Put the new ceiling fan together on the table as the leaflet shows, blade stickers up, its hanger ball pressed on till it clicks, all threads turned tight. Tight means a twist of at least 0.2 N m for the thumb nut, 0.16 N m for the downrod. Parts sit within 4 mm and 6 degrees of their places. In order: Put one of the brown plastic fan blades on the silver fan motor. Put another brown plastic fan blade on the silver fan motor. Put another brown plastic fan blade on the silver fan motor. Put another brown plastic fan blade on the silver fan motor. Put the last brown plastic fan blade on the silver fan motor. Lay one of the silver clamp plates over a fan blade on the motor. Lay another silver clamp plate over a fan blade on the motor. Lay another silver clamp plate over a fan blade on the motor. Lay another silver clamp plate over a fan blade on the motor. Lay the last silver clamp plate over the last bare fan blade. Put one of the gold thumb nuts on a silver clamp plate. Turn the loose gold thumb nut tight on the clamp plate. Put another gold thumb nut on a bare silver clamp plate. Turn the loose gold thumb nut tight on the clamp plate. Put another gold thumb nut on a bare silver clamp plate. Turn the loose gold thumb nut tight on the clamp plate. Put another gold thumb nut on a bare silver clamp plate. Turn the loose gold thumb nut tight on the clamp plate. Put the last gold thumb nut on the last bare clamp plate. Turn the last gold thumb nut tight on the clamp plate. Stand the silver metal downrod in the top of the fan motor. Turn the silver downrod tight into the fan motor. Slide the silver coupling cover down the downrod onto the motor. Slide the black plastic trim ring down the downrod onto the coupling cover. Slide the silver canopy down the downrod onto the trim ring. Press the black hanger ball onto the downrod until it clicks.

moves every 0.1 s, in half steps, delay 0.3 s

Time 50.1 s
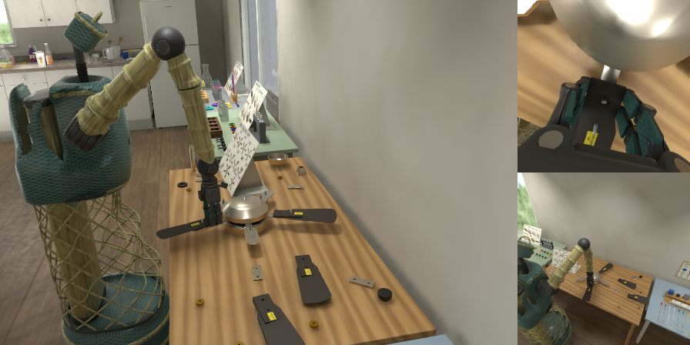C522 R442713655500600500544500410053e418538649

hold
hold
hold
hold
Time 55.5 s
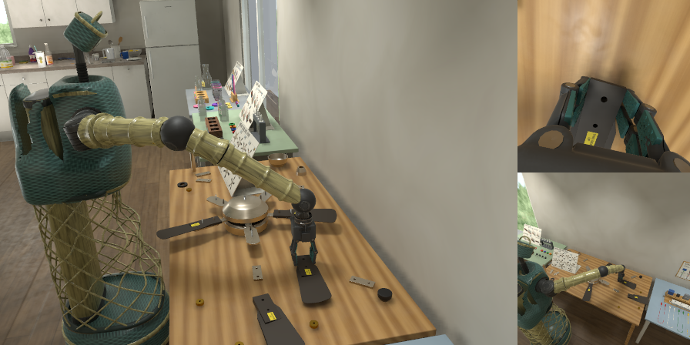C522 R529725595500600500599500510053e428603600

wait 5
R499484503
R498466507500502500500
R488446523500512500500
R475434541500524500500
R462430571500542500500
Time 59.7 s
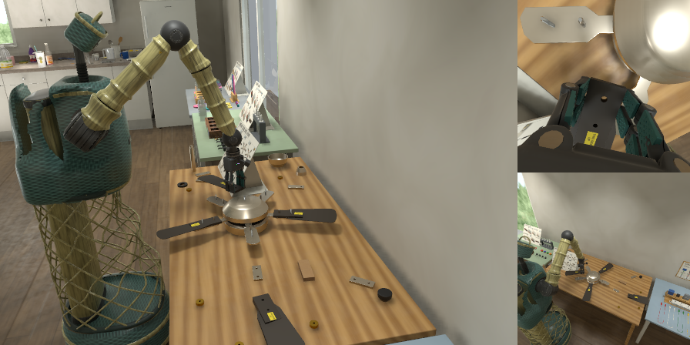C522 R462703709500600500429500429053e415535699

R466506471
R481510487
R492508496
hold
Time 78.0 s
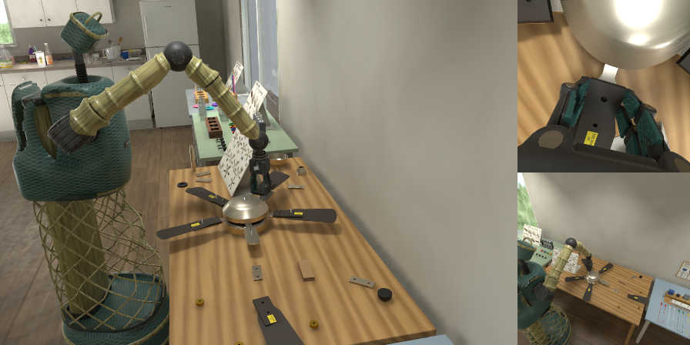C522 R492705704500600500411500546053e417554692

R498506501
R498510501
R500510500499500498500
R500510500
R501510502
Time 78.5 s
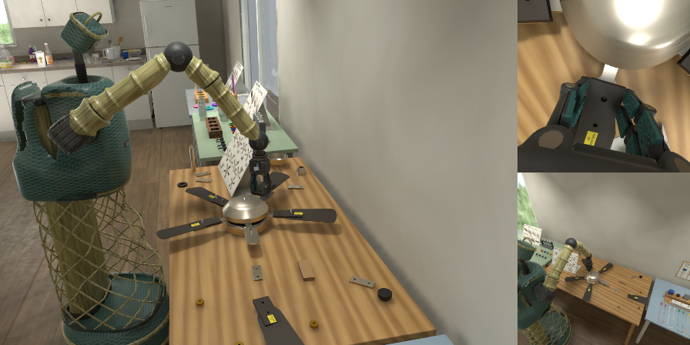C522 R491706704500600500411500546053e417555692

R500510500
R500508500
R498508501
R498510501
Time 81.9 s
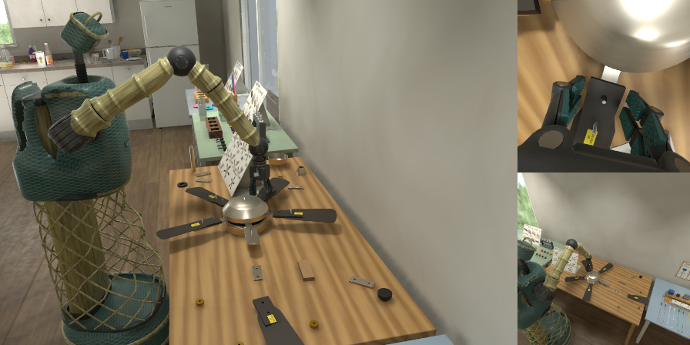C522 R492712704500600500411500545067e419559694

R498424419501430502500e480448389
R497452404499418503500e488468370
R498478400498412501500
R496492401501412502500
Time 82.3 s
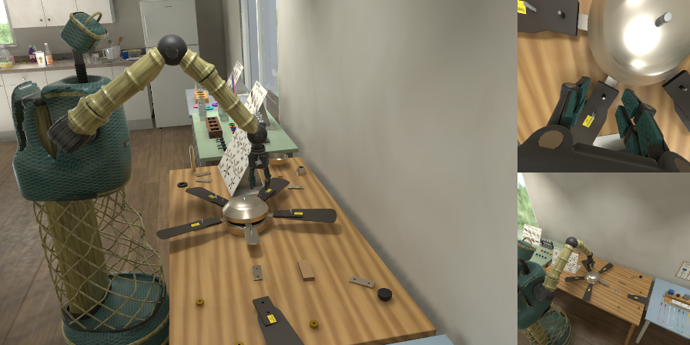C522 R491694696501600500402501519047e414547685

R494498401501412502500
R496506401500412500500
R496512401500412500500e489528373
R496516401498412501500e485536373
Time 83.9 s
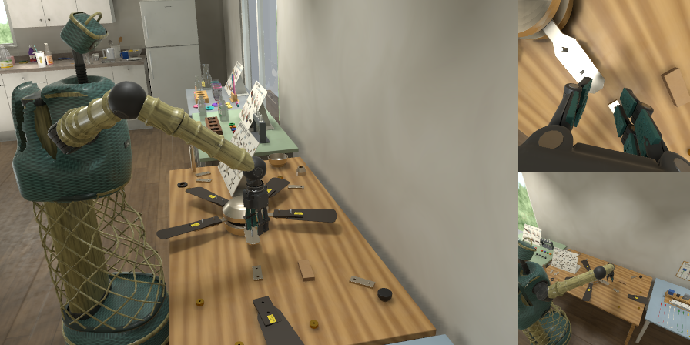C522 R488701610500600500578500438048e395571585

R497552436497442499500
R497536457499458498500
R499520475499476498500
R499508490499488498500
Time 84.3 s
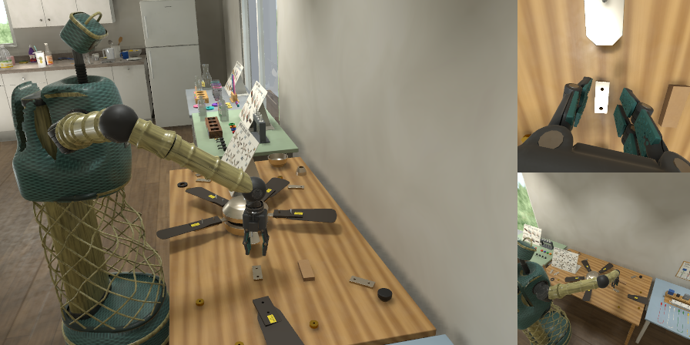C522 R487712590499600500600501491048e390586573

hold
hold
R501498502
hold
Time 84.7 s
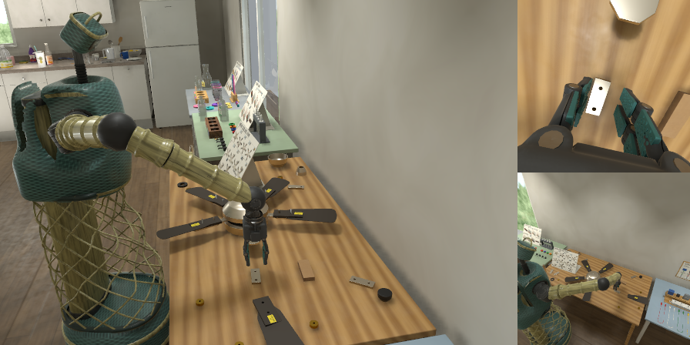C522 R486717585500600500600500508048e388591570

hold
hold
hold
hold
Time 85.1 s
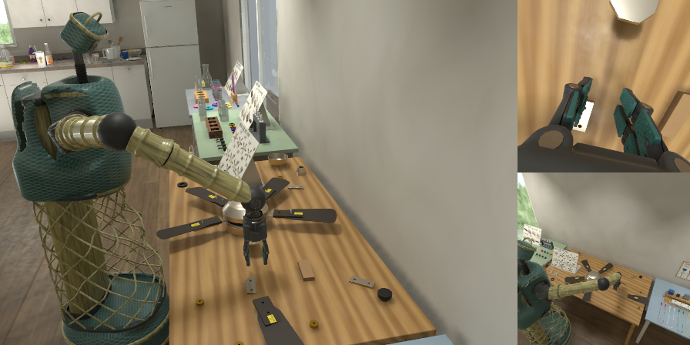C522 R487717585500600500600500508048e388591570

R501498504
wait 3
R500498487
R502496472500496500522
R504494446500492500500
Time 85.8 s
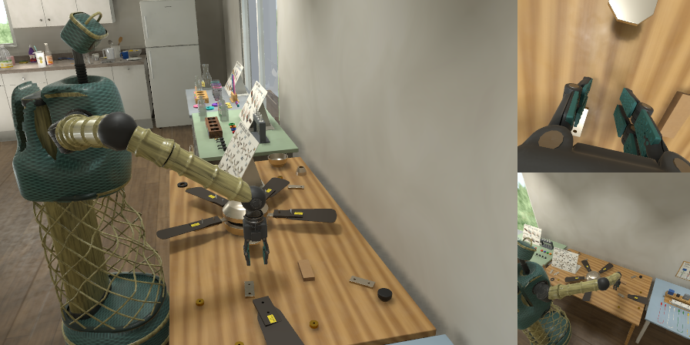C522 R487716586500600500600500508048e389591570

R507494422500488500500e485526480
R510492398500486500500e485532478
R512492385498484501500e488534483
R511490383498482501500
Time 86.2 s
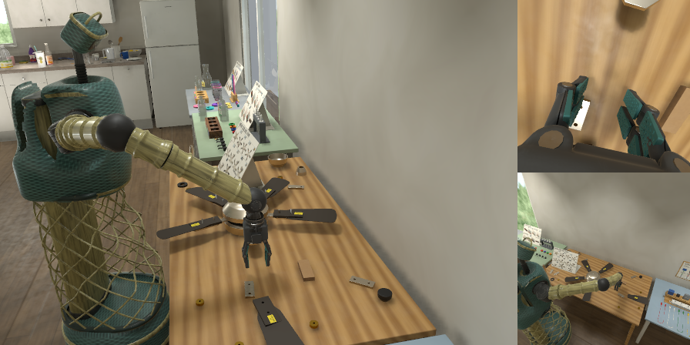C522 R487716579500600500599500511069e387592569

R511490389500484500500
R510490405499486498500
R506494425497488499500
R505494450
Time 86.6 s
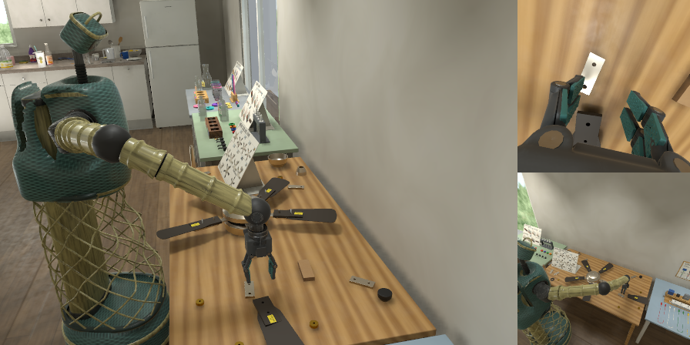C522 R490714556499600500597501523070e385600565

R504496472498496501500
R502496487
hold
hold
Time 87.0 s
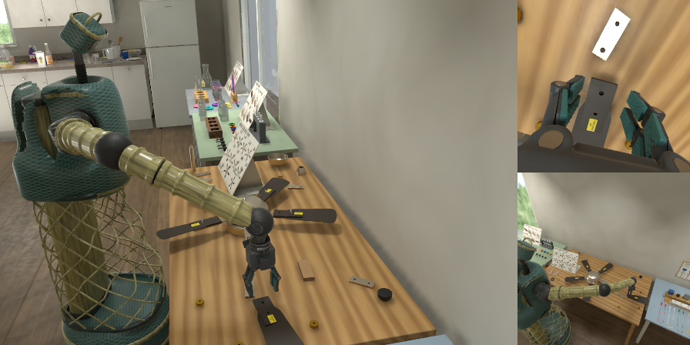C522 R492713539500600501595500531070e386605565

hold
R499510503
R499524503
R501540502
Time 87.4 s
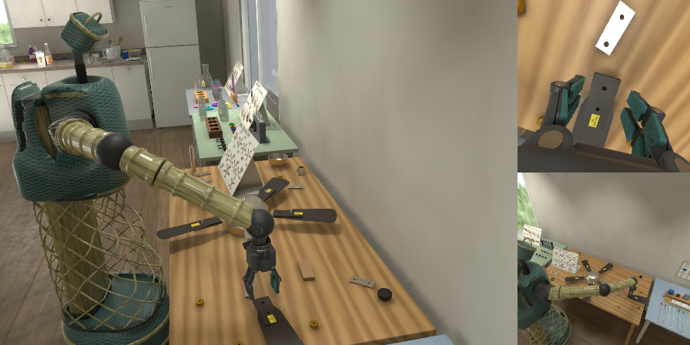C522 R492713537499600500595501532070e386605565

R501548502499500498500e509530501
R499544503e501530497
R498530501e502520499
hold
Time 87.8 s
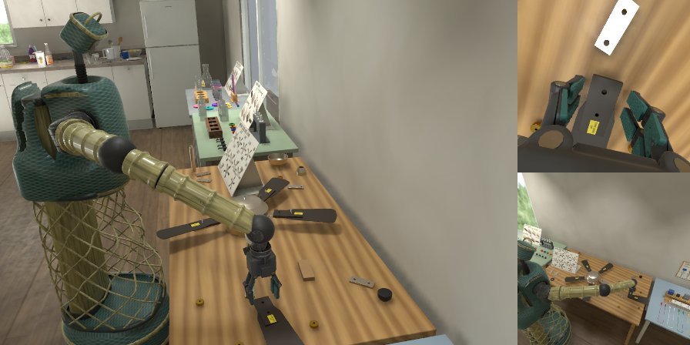C522 R492719537499600500595501532070e387608566

R501500502
hold
R499500503500500500473
hold
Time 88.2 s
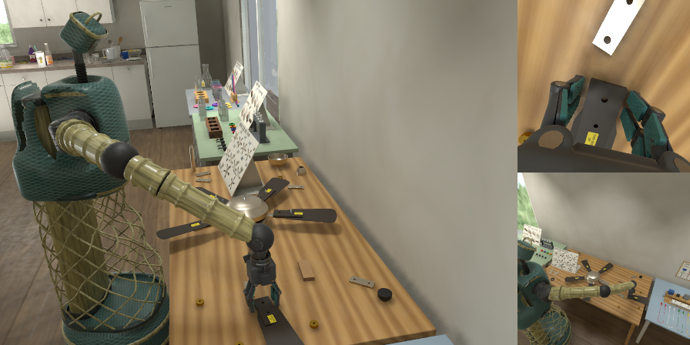C522 R492725537500600500595500532070e388613566

R501498502
hold
hold
hold
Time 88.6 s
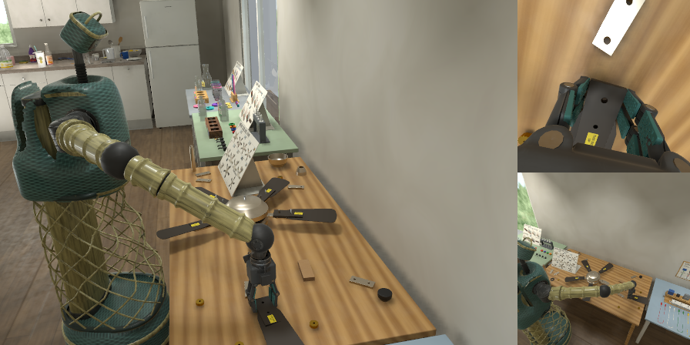C522 R492725537500600500595500532053e388613566

R499484503
R497470505
R492456521
R484450543498502501500
R471456574500504500500
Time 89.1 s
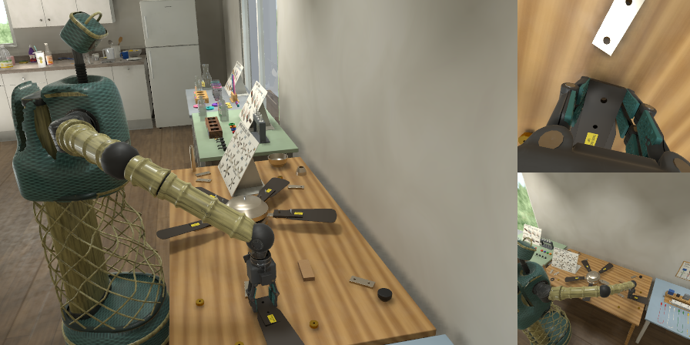C522 R492724537500600500595500532053e388612566

R461470602500506500500e461444483
R457478616500506500500e467450487
R455482617501506502500e473452494
R455482617503506501500e481452500
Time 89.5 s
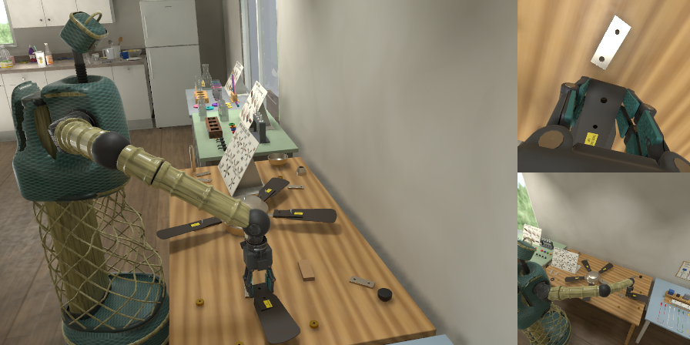C522 R488716546500600500595500530053e383602563

R454480619503506501500e486458502
R456480619501506502500e492460507
R456482619501506502500e500462513
R456482619501506502500e503462516
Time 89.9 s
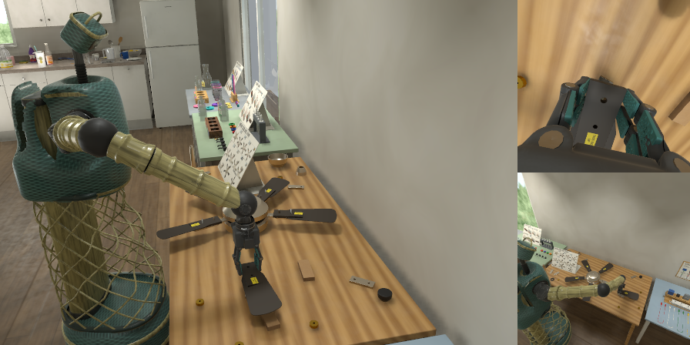C522 R479712570501600499597499526053e376591561

R456482619501506502500e508464518
R456482614501506502500
R457484610500506500500
R464486593500506500500
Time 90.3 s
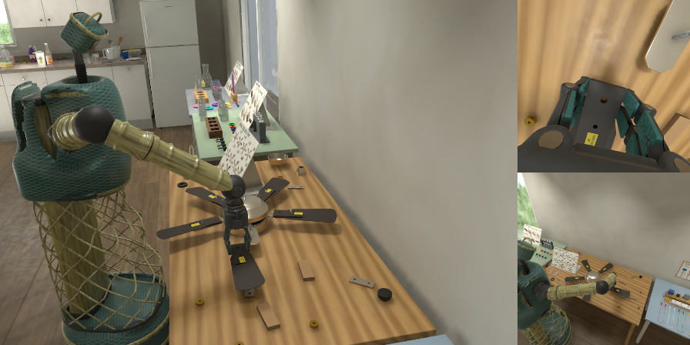C522 R469708596500600499598500521053e375582563

R473488574e512480519
R482492550503502501500
R488496529
R496496514
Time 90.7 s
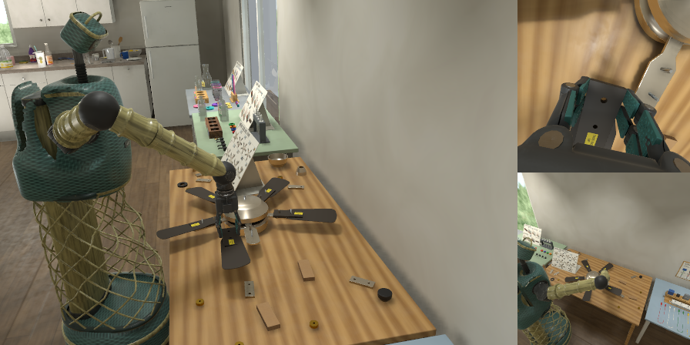C522 R460705618500600499599500516053e379573569

hold
hold
hold
hold
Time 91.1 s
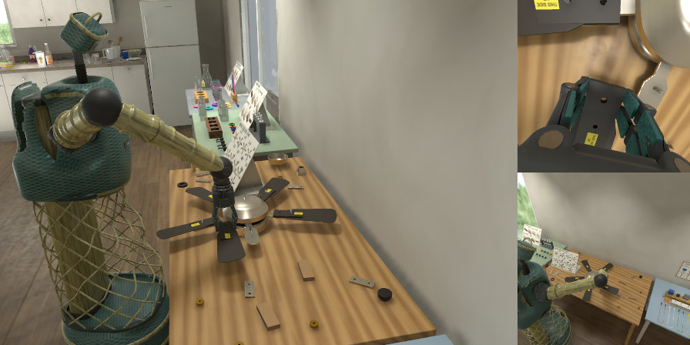C522 R457704625500600500599500515053e380572571

hold
R508498506497500499500
R518498511
R538500520
R555500527
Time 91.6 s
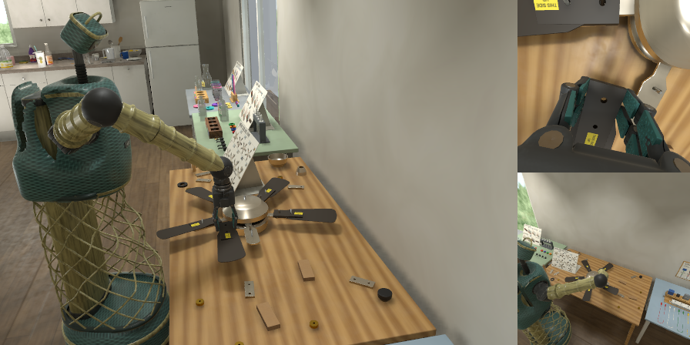C522 R458704625500600500599500515053e380572571

R567500531e552512538
R570500535e552516538
R562500529497498499500e545514536
R547500523e535510531
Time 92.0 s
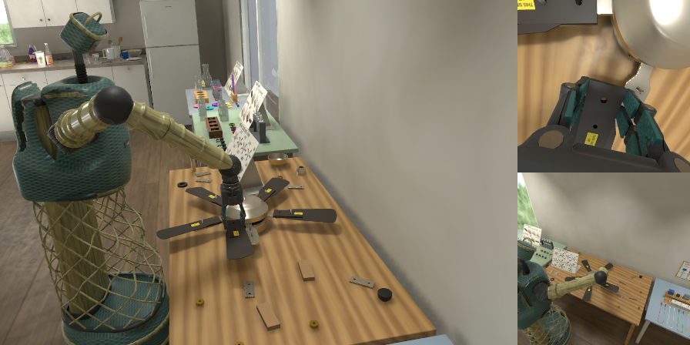C522 R467704630500600500599500515053e386572576

R528504516e523508520
R513506508e511504509
R503506501e506502505
hold
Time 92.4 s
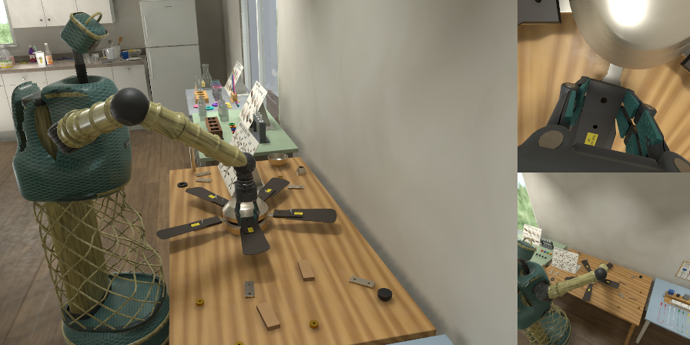C522 R479704636500600499599501516053e396576583

R500498500
hold
hold
R500500500
R501506502500500500500
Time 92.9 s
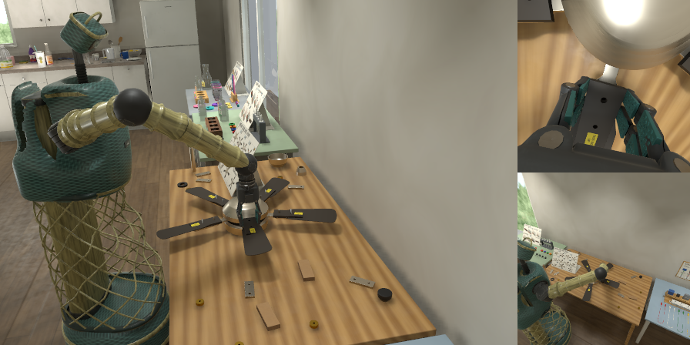C522 R480706636500600499599500516053e398577585

R501510502
R500510500
R500508500
R498508501
R498510501
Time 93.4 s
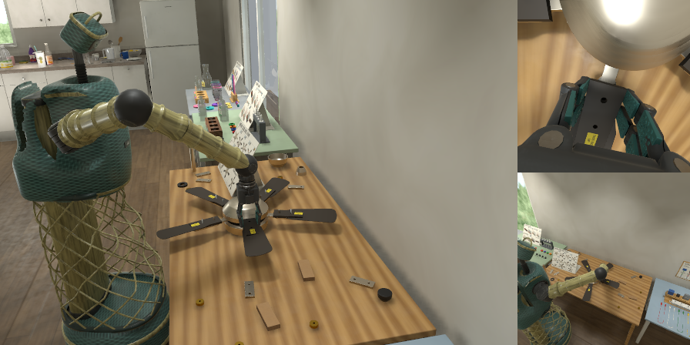C522 R480707636500600499599500516053e399577585

R500510500
R500510500500500500500
R498512501
R498512501
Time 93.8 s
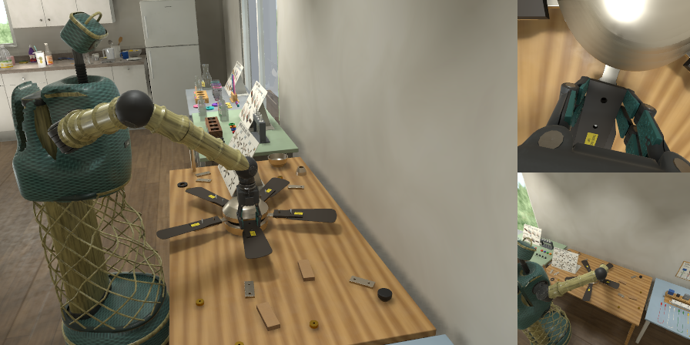C522 R480709636500600499599500516053e399578585

R498510501
R498510501
R498510501
R498510501
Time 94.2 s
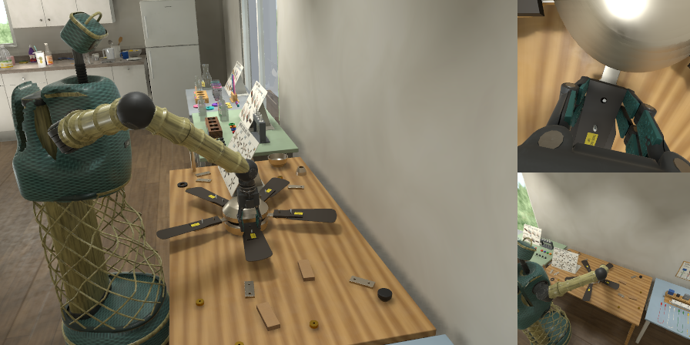C522 R480712636500600500599500516053e400580586

R498510501
R498508501
R500498500
hold
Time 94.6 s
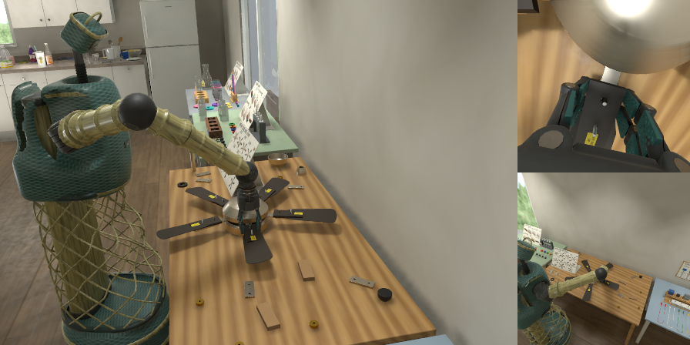C522 R480714636500600500599500516053e401581586

hold
R498498501
hold
hold
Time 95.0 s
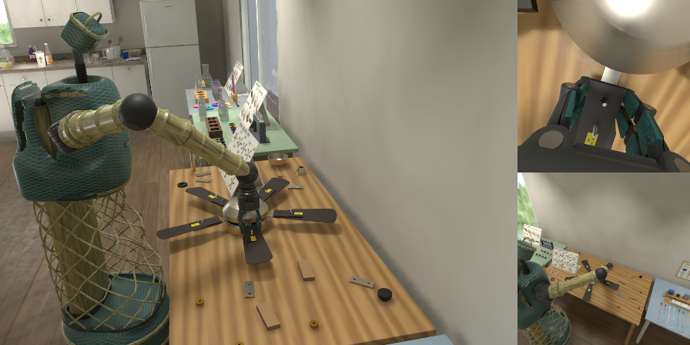C522 R480714636500600500599500516053e401581586

R498500501500500500513
hold
hold
R501498502
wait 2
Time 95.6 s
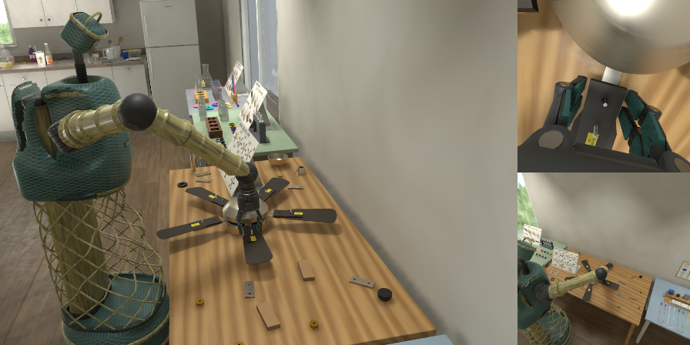C522 R480714636500600500599500516067e401581586

hold
R500486500
R499470498500504500500
R500450485500518500500
R499440471500536500481
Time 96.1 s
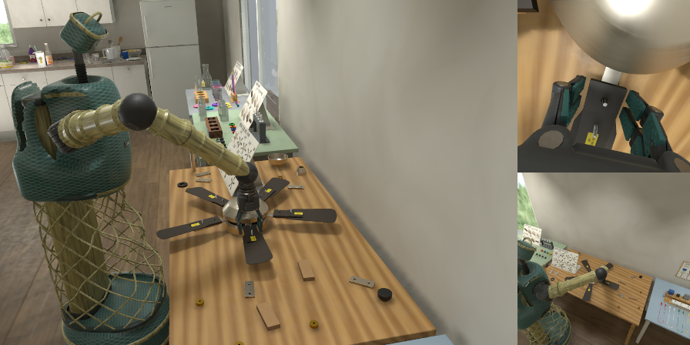C522 R480714636500600500599500516067e401581586

R500454452500558500500e470470484
R499476437500576500500e474482483
R501490430501586502500e479486488
R501492430501586502500e483484493
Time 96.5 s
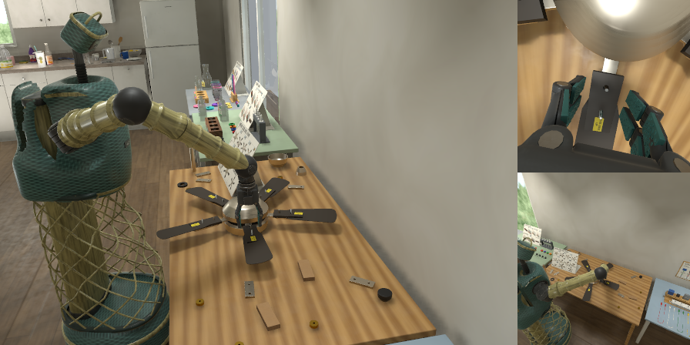C522 R480705633501600500600499502064e397574585

R501492430500586500500e484482495
R499492431498584501500e486484496
R499496431498584501500e489486497
R501502430500584500500e491488499
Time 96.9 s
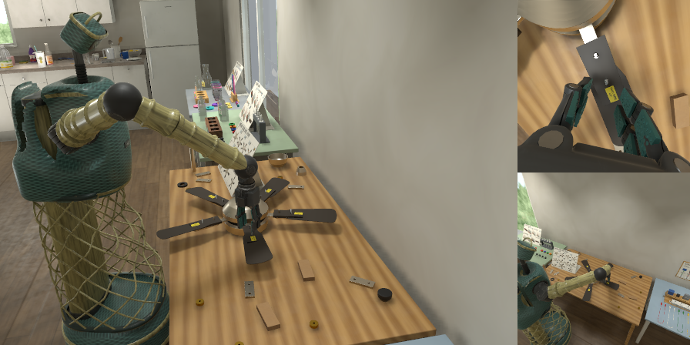C522 R480701618500600500583500444048e392571582

R501504429500586500500e496490501
R501504430498586501500e499492504
R499506431498586501500e499494504
R499508431499584498500
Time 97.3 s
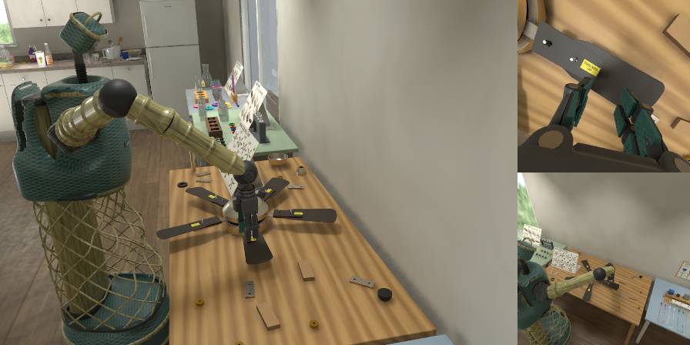C522 R480701603500600500533500406048e389568581

R499508431499584498500
R499506431498586501500
R499506431498584501500e508502506
R499508431500584500500
